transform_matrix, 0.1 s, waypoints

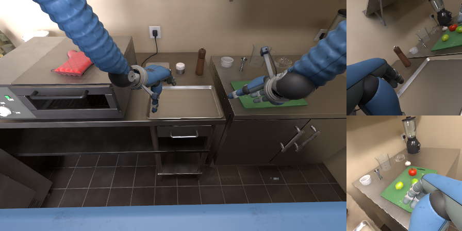R 661 -341 1035, 54 39 -75, 42 -89 -15, 114, tips 27 5 198, 37 145 200, 7 146 200, -22 146 194. L 723 34 980, 26 -11 -96, -83 49 -27, 154, tips 26 17 196, 37 -167 198, 7 -168 200, -22 -169 194. Camera 102 -4 1484, 69 -1 -73, -2 -100 0
right matrix: 0.726 0.424 0.541 0.661 0.232 -0.892 0.387 -0.341 0.647 -0.155 -0.747 1.035; gripper: 0.114; thumb: 0.027 0.005 0.198; index: 0.037 0.145 0.200; middle: 0.007 0.146 0.200; ring: -0.022 0.146 0.194
left matrix: -0.497 -0.829 0.256 0.723 -0.867 0.487 -0.105 0.034 -0.037 -0.274 -0.961 0.980; gripper: 0.154; thumb: 0.026 0.017 0.196; index: 0.037 -0.167 0.198; middle: 0.007 -0.168 0.200; ring: -0.022 -0.169 0.194

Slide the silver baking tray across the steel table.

right matrix: 0.728 0.433 0.532 0.661 0.241 -0.888 0.392 -0.341 0.642 -0.157 -0.750 1.034
left matrix: -0.497 -0.830 0.252 0.723 -0.867 0.486 -0.108 0.034 -0.033 -0.273 -0.962 0.979
